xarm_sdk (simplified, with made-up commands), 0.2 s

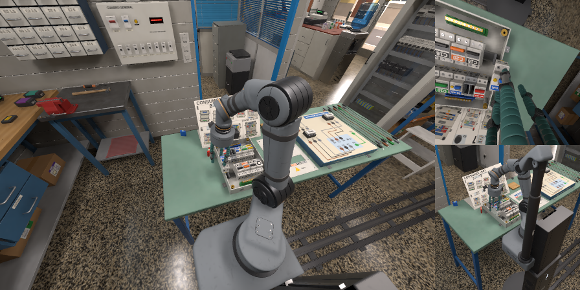R 442 -2 141, 1 6 -100, -85 53 2, 53. Base. Camera 16 144 734, 65 -21 -73, -30 -95 0
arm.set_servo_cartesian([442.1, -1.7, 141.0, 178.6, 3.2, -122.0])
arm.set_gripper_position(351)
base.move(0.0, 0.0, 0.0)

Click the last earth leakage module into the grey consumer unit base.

arm.set_servo_cartesian([422.8, -19.7, 136.0, 178.8, 2.2, -121.5])
arm.set_gripper_position(292)
